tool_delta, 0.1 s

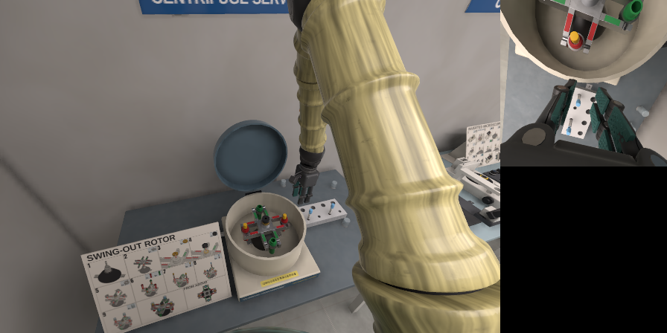R 217 627 596, -1 100 -1, -29 0 96, 36. Base. Camera 854, 0 62 79, 100 0 0

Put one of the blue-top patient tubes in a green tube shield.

R452507527500499512500 B500500500
